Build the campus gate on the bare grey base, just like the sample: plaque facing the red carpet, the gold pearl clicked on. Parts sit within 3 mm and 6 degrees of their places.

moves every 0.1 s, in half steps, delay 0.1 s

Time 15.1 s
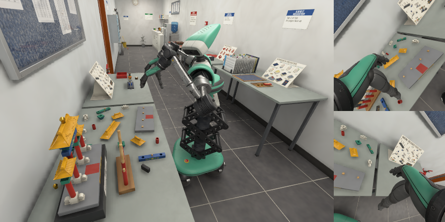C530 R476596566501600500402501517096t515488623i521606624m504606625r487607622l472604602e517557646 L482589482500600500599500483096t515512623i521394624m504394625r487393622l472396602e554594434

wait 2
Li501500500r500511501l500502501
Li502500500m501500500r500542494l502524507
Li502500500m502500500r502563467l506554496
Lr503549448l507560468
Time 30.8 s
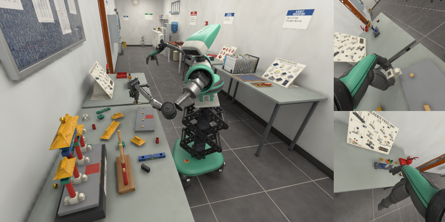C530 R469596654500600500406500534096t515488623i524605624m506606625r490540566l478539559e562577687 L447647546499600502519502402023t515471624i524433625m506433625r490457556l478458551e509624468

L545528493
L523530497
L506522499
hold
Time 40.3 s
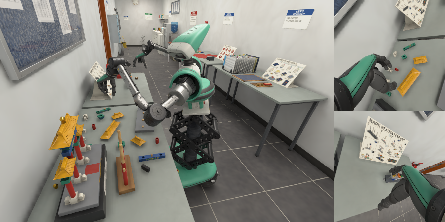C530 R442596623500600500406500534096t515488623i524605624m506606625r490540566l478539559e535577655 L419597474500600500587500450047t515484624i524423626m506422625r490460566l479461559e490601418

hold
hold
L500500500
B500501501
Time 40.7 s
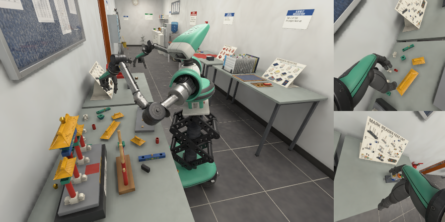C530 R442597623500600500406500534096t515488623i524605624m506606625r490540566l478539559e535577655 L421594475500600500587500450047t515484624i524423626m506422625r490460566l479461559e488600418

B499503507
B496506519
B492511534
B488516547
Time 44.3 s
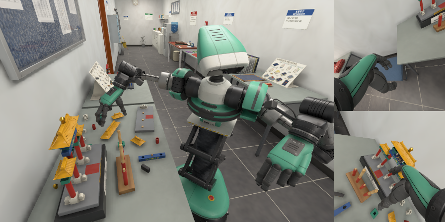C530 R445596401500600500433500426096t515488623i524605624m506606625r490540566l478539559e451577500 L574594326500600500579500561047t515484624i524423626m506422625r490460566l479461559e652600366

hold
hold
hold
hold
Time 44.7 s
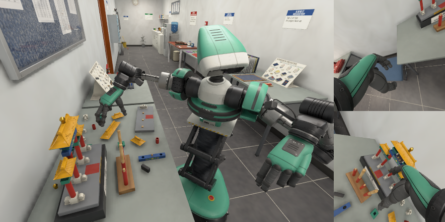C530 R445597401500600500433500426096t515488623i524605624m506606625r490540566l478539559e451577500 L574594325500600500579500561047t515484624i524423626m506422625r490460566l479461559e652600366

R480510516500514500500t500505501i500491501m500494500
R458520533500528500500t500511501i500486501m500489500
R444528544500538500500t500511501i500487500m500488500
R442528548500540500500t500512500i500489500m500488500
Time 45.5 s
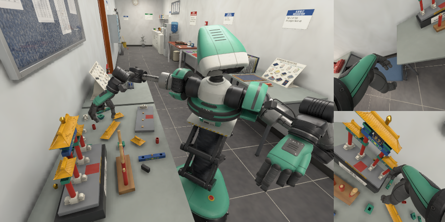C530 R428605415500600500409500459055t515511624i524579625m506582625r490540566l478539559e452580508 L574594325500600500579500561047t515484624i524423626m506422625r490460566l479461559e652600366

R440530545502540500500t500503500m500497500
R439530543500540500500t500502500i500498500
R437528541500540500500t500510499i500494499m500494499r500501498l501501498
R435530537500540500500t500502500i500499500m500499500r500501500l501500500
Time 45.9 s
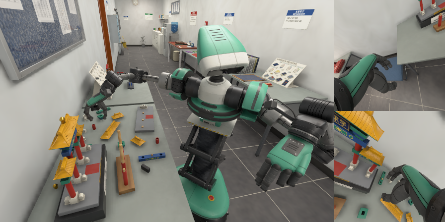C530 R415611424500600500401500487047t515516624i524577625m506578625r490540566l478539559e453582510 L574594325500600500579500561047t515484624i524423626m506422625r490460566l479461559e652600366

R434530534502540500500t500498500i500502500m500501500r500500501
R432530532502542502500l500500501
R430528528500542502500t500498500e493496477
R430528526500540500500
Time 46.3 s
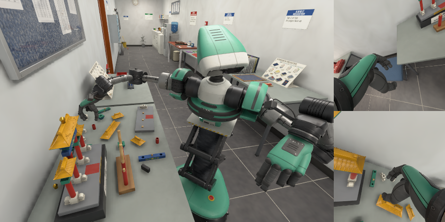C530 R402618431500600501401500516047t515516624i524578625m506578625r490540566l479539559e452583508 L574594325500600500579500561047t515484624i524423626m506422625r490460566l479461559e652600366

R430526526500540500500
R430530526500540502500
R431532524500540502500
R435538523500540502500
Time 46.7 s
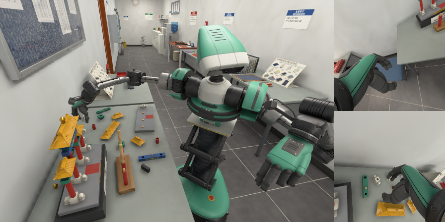C530 R387624437501600501410500543047t515516624i524578625m506578625r490540566l479539559e451583502 L574594325500600500579500561047t515484624i524423626m506422625r490460566l479461559e652600366

R441548521502542500500
R450556518502540502500
R460566513500538502500
R473574509500534502500
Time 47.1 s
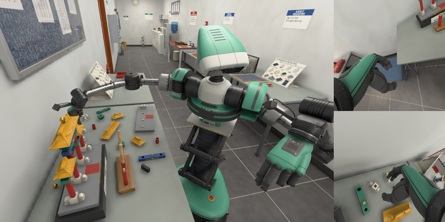C530 R376634441501600501426500567047t515516624i524578625m506578625r490540566l479539559e449585491 L574594325500600500579500561047t515484624i524423626m506422625r490460566l479461559e652600366

R483574504500522500500e503520458
R494570503e503518478
R498556502e501516492
R500540500
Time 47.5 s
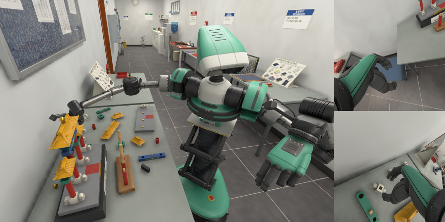C530 R373649442501600501435500576047t515516624i524578625m506578625r490540566l479539559e449589483 L574594325500600500579500561047t515484624i524423626m506422625r490460566l479461559e652600366

R500522498
hold
hold
hold
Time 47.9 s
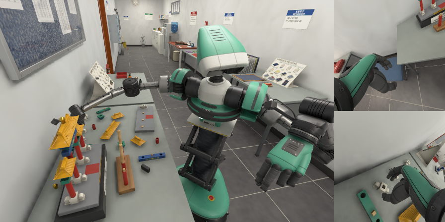C530 R373653442501600501435500576047t515516624i524578625m506578625r490540566l479539559e450591482 L574594325500600500579500561047t515484624i524423626m506422625r490460566l479461559e652600366

hold
R500514502500500502500
R498530500
R498540500
R500536500t500503500i500498500m500497500
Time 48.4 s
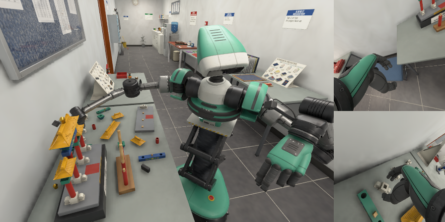C530 R373657442500600501435499576047t515516624i524578625m506578625r490540566l479539559e450592482 L574594325500600500579500561047t515484624i524423626m506422625r490460566l479461559e652600366

R500526500i500499500m500499500r500500499
R500516500t500509499i500496500m500496499r500500498l500500499
R500508500t500501500i500499500m500499500r499500500l500500501
Rt500506499i500496499m500496499r500500499l500500499
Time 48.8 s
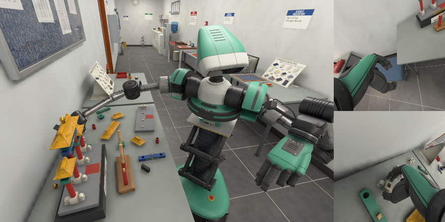C530 R372662442500600501435499576038t515522624i524575625m506575625r490540565l479539559e450595480 L574594325500600500579500561047t515484624i524423626m506422625r490460566l479461559e652600366

Rt500497500i500499500m500500501r500500501l500500501
Rt500500501i500498501m500499501
Rt500505501i500494501m500494501
Rt500511500i500488500m500488500
Rt500503500i500496500m500496500
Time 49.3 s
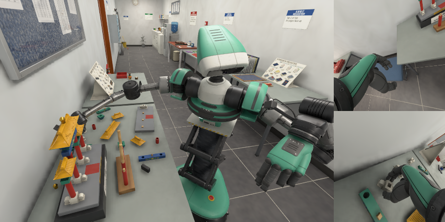C530 R372662442500600501435499576034t515523625i524572626m506572626r490540566l478539560e450595480 L574594325500600500579500561047t515484624i524423626m506422625r490460566l479461559e652600366

Rt500506499i500497499m500498499r500500499l500500499
Rt501513496i499495498m500496497r500500497l501500497
Rt502519494i499491497m500492496
Rr500500497l501501497
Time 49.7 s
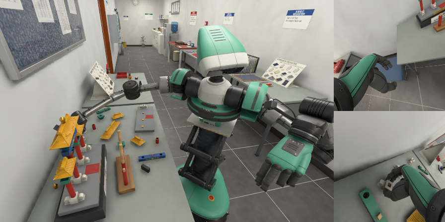C530 R372662442500600501435499576024t515528624i524567625m506567625r490540565l479539559e450595480 L574594325500600500579500561047t515484624i524423626m506422625r490460566l479461559e652600366

Ri499490497m500491497r500500497
Rr500500497l500500498
Rr500500497l500500498
hold
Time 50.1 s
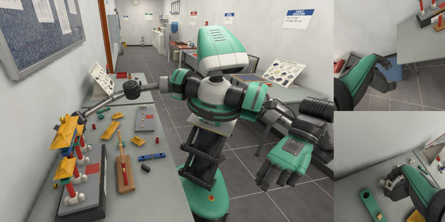C530 R372662442500600501435499576023t515528624i524566625m507566625r490540561l479540555e450595480 L574594325500600500579500561047t515484624i524423626m506422625r490460566l479461559e652600366

Rt502518495i498491498r500501497l500501498
hold
Rr500501498l500501498
R502498500
R502498498r499501499
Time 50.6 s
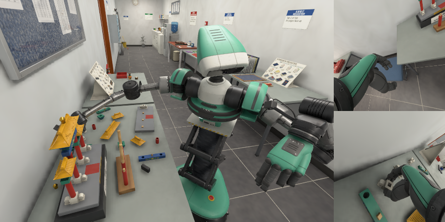C530 R372662442500600501435499576023t515528624i523566625m507566625r490541558l478541552e450595480 L574594325500600500579500561047t515484624i524423626m506422625r490460566l479461559e652600366

hold
hold
Rr500501499l500501499
hold
R500484500
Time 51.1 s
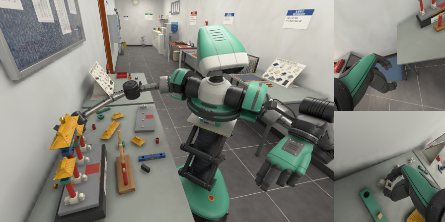C530 R373662442500600501435499576023t515528624i523566625m507566625r490542556l478542551e450595480 L574594325500600500579500561047t515484624i524423626m506422625r490460566l479461559e652600366

R500456500
R504426500500498500500
R512408499500494500500
R525406497500484500500e496462548
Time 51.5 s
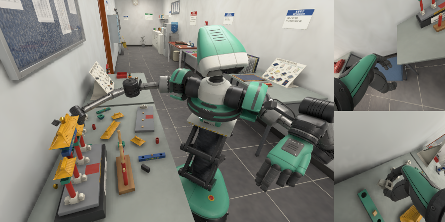C530 R373654442500600501435499576023t515528624i523566625m507566625r490543556l478542551e450592482 L574594325500600500579500561047t515484624i524423626m506422625r490460566l479461559e652600366

R539414493500472500500
R556428490500464500500
R570442488500462498500
R580452485500460498500
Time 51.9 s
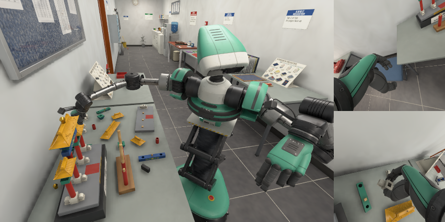C530 R382635440499600501421499561023t515528624i523566625m507566625r490543556l478542551e450586494 L574594325500600500579500561047t515484624i524423626m506422625r490460566l479461559e652600366

R584460484500460498500
R588466484500460498500
R589468482500460498500
R589468482500460498500
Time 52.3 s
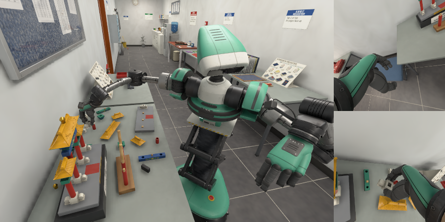C530 R399627437499600501407499537023t515528624i523566625m507566625r490543556l478542551e452584507 L574594325500600500579500561047t515484624i524423626m506422625r490460566l479461559e652600366

R589468482500460498500
R589468482500458498500
R589468482500458498500
R587466482500460498500
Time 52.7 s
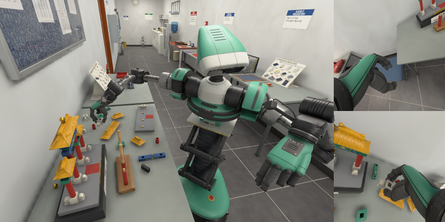C530 R417621433499600501400499509023t515528624i523566625m507566625r490543556l478542551e454584514 L574594325500600500579500561047t515484624i524423626m506422625r490460566l479461559e652600366

R587466482500460498500
R589470480500460498500
R591476479500460498500
R590484474500460498500
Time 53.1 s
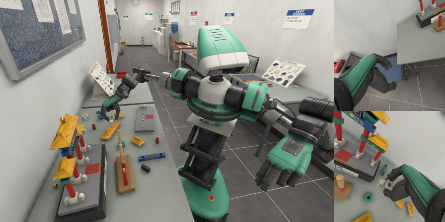C530 R435614429499600501402499481023t515528624i523566625m507566625r490543556l478542551e456583518 L574594325500600500579500561047t515484624i524423626m506422625r490460566l479461559e652600366

R590494470498458498500
R589508466498458498500
R585520462500460498500
R581528459500460498500
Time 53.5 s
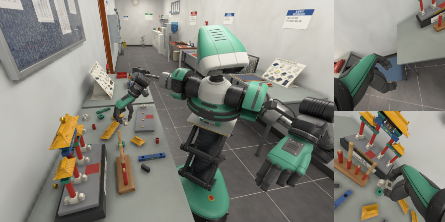C530 R453614423499600500411499454023t515528624i523566625m507566625r490543556l478542551e455583517 L574594325500600500579500561047t515484624i524423626m506422625r490460566l479461559e652600366

R578536457500460498500e489496473 Le502500500
R575540459500460500500
R573540458500460500500
R575542459500460498500
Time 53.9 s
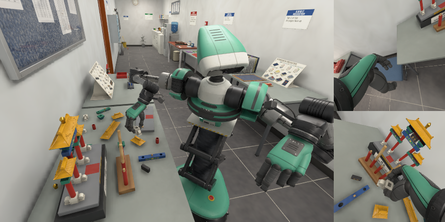C530 R469621414499600501428500431023t515528624i523566625m507566625r490543556l478542551e453582511 L574594325500600500579500561047t515484624i524423626m506422625r490460566l479461559e652600366

R574540456498460498500
R574540456498460500500m499492498r500501500
R573542458498460500500
R573542458500460500500
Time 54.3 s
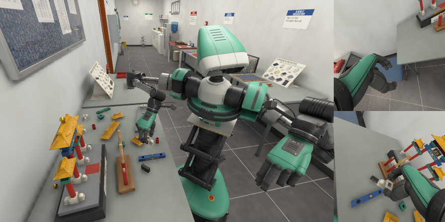C530 R484630405500600501450500413023t515529624i523566625m506567625r490543556l478542551e450584501 L574594325500600500579500561047t515484624i524423626m506422625r490460566l479461559e652600366

R573540458500460500500e493508441
R573540458498460500500e500508436
R571538458498462498500
R565536461498464498500
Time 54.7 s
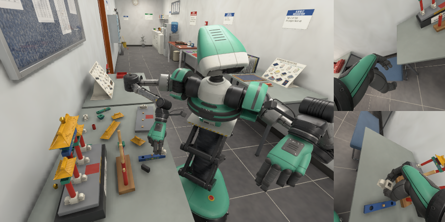C530 R497638398499600501473501404023t515529624i523566625m506567625r490543556l478542551e449586488 L574594325500600500579500561047t515484624i524423626m506422625r490460566l479461559e652600366

R556532466498470500500
R539522476498478500500
R519510490
hold
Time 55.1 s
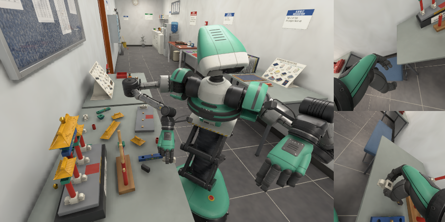C530 R509644390500600500496500400023t515529624i523566625m506567625r490543556l478542551e450589477 L574594325500600500579500561047t515484624i524423626m506422625r490460566l479461559e652599366

hold
hold
hold
hold
B497496496
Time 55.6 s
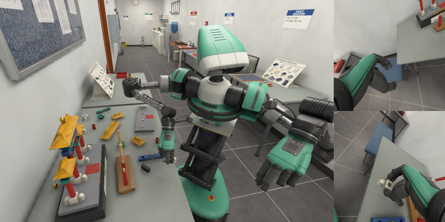C530 R509644390500600500496500400023t515529624i523566625m506567625r490543556l478542551e450589477 L574594325500600500579500561047t515484624i524423626m506422625r490460566l479461559e652599366

B491488489
B483479480
B477471473
B472465467
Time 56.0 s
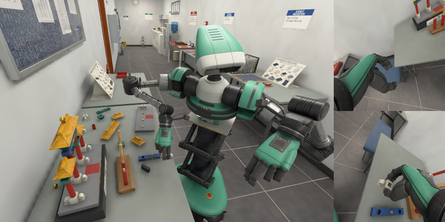C530 R504645399500600500492500400023t515529624i523566625m506567625r490543556l478542551e448589486 L566595332500600501582500558047t515484624i524423626m506422625r490460566l479461559e647600369

B468461463
B466459460
B466459460
B467460462
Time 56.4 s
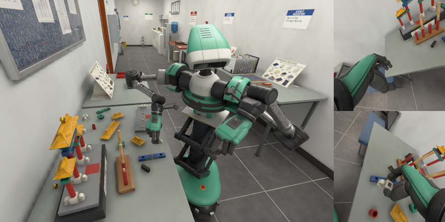C530 R490644428500600500481500402023t515529624i523566625m506567625r490543556l478542551e445589517 L545594354500600500587500549047t515484624i524423626m506422625r490460566l479461559e631600382

B470464465
B475469470
B481477477
B488485486
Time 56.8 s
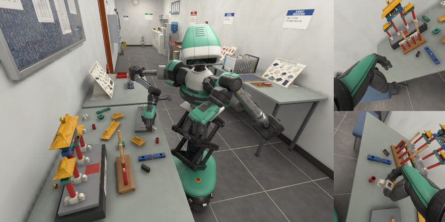C530 R481644454500600499472500404023t515529624i523566625m506567625r490543556l478542551e444589549 L529594376500600500591500541047t515484624i524423626m506422625r490460566l479461559e616599395

hold
hold
R501500494502500500500
R500500498
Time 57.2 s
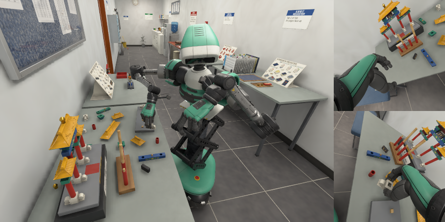C530 R480645458500600500471500404023t515529624i523566625m506567625r490543556l478542551e445590557 L526594379500600500592500539047t515484624i524423626m506422625r490460566l479461559e613599399

hold
Rt501517495i500490497
hold
hold
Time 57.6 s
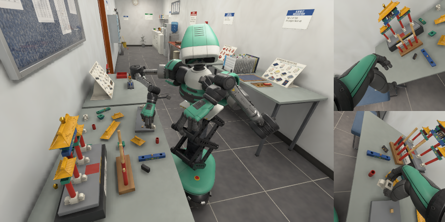C530 R480644458500600500471500404023t515528624i524566625m506567625r490543556l478542551e445589556 L526594379500600500592500539047t515484624i524423626m506422625r490460566l479461559e613599399

R486500516500490500500
R470500535500480500500
R456500549500472500500
R454502551502468500500
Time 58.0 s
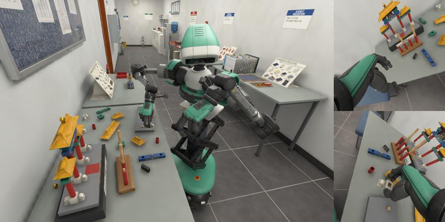C530 R476645462500600500479500402023t515528624i525566625m506567626r490543556l478542551e446589562 L527594379500600500592500539047t515484624i524423626m506422625r490460566l479461559e613600399

R452506551502468500500
R454512547502468500500
R463522540500474500500
R472530531500482500500
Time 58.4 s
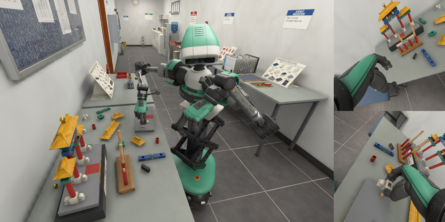C530 R467647473500600501502501400023t515528624i525566625m506567626r490543556l478542551e450588578 L527594379500600500592500539047t515484624i524423626m506422625r490460566l479461559e613600399

R484532518
R493526507502496500500
R500516502
R502504500500500500500
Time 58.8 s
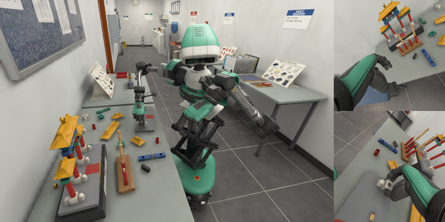C530 R464653476500600502508502400023t515528624i525566625m506567626r490543556l478542551e452589582 L526594379500600500592500539047t515484624i524423626m506422625r490460566l479461559e613599399

hold
hold
hold
Rt503517495
hold
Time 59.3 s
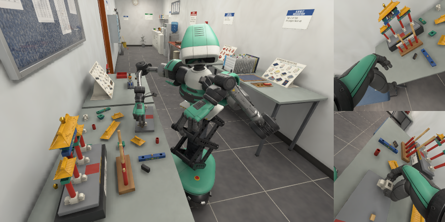C530 R464653476500600502508502400023t515528624i525566625m506567626r490543556l478542551e452589582 L526594379500600500592500539047t515484624i524423626m506422625r490460566l479461559e613599399

R498500502
hold
hold
hold
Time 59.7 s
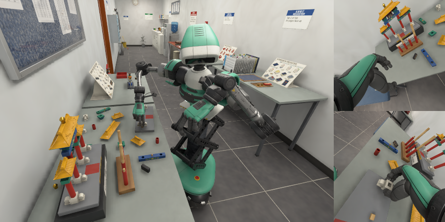C530 R464653476500600502508502400023t516528624i525566625m506566626r490543556l478542551e452589582 L526594379500600500592500539047t515484624i524423626m506422625r490460566l479461559e613599399

R502500500
R504504502498498502500
R504508502496496502500
R502510502
R500510502
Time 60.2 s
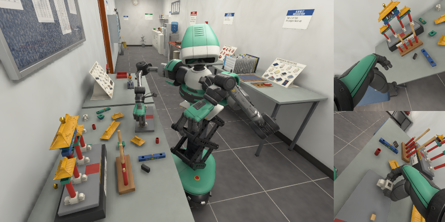C530 R465654476499600500509500400023t516528624i525566625m506566626r490543556l478542551e453589583 L526594379500600500592500539047t515484624i524423626m506422625r490460566l479461559e613599399

R500510500
R500510500
R500510500
hold
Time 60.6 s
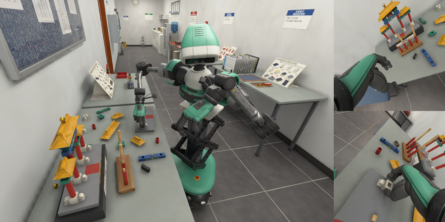C530 R464656476499600500509500400023t516528624i525566625m506566625r490543556l478542551e453590583 L526594379500600500592500539047t515484624i524423626m506422625r490460566l479461559e613599399

R500502500
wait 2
Rt501509498i499495499m500496499
Rt500501500i500500501m500499500
Rt500499500i500501500m500501500
Rt500499500i500502500m500502500
Rt500498500m500502500
Rt500498500i500503500m500503500
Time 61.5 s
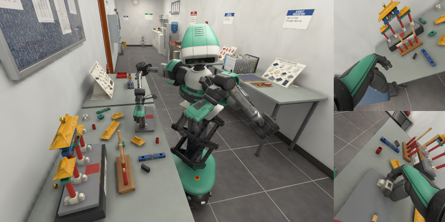C530 R464657476499600500509500400027t516526624i525568626m506568626r490543556l478542551e453590582 L527594379500600500592500539047t515484624i524423626m506422625r490460566l479461559e613599399

Rt500497500
R502500500r500498503l501498502
Ri499501500r500499503l500499502
Rr500498506l500499504
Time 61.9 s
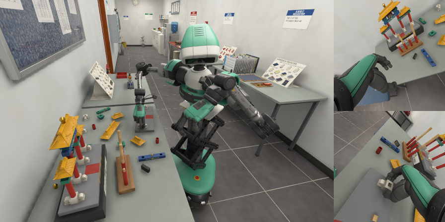C530 R464657476499600500509500400032t515523624i525570626m506571626r490543557l478542551e453590582 L527594379500600500592500539047t515484624i524423626m506422625r490460566l479461559e613599399

R500486500t500495500i499504500m500504500r500500504l500499503
R498460502t500493500i500507500m500507500r500500502l501498504
R487444505500504500500r500500502l501499503
R471446509500508500500l501499504
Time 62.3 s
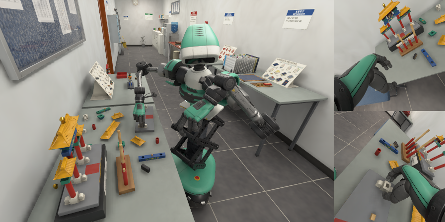C530 R464652477499600500509500400043t515518624i524576626m506576626r490541562l478539556e453590583 L526594379500600500592500539047t515484624i524423626m506422625r490460566l479461559e613600399

R444460516500516500500r500500502l500500502
R415472522500528500500r500500502l500500502
R396486528502534500500
R390494529500538500500r500499501
